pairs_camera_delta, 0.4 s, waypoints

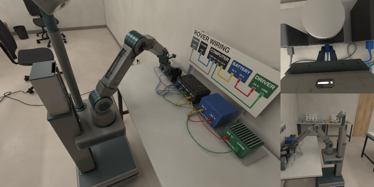R 231 -166 1213, 33 59 73, 38 63 -68, 15. Base. Camera 1540, 4 -74 -67

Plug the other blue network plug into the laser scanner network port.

position x=+5 y=-2 z=+1 rotation rx=+0.4 ry=+0.6 rz=-0.7 grip=+12 | base forward=+0 left=+0 turn_left=+0.0
